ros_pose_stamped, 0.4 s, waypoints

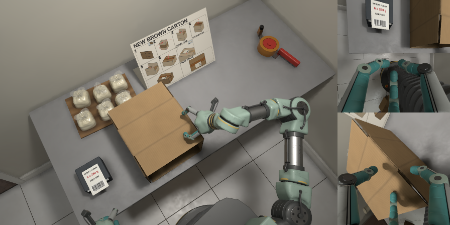R 523 -205 221, 53 19 -82, -84 4 -54, 82, tips 0 -48 147, 43 24 147, -43 24 147. L 430 257 224, 33 -34 -88, 35 -82 45, 22, tips 0 20 147, 16 -9 146, -17 -9 147. Base. Camera 273 124 1252, 31 -26 -92, -65 -76 0
right_pose: {position: {x: 0.5231, y: -0.2049, z: 0.2206}, orientation: {x: -0.680, y: 0.670, z: -0.130, w: 0.267}}
right_gripper: {position: 0.0817}
right_thumb: {thumb_x: 0.0000, thumb_y: -0.0485, thumb_z: 0.1467}
right_index: {index_x: 0.0425, index_y: 0.0243, index_z: 0.1466}
right_middle: {middle_x: -0.0428, middle_y: 0.0242, middle_z: 0.1468}
left_pose: {position: {x: 0.4300, y: 0.2567, z: 0.2237}, orientation: {x: 0.947, y: 0.211, z: 0.126, w: 0.208}}
left_gripper: {position: 0.0224}
left_thumb: {thumb_x: 0.0000, thumb_y: 0.0196, thumb_z: 0.1468}
left_index: {index_x: 0.0164, index_y: -0.0094, index_z: 0.1462}
left_middle: {middle_x: -0.0166, middle_y: -0.0094, middle_z: 0.1465}
base: {forward: 0.0000, left: 0.0000, turn_left: 0.000}

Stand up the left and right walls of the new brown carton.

right_pose: {position: {x: 0.5161, y: -0.2547, z: 0.2357}, orientation: {x: -0.676, y: 0.671, z: -0.120, w: 0.279}}
right_gripper: {position: 0.0810}
right_thumb: {thumb_x: 0.0000, thumb_y: -0.0483, thumb_z: 0.1467}
right_index: {index_x: 0.0417, index_y: 0.0246, index_z: 0.1470}
right_middle: {middle_x: -0.0420, middle_y: 0.0245, middle_z: 0.1468}
left_pose: {position: {x: 0.4302, y: 0.2575, z: 0.2234}, orientation: {x: 0.947, y: 0.210, z: 0.125, w: 0.209}}
left_thumb: {thumb_x: 0.0000, thumb_y: 0.0194, thumb_z: 0.1469}
left_index: {index_x: 0.0167, index_y: -0.0097, index_z: 0.1463}
left_middle: {middle_x: -0.0163, middle_y: -0.0093, middle_z: 0.1464}
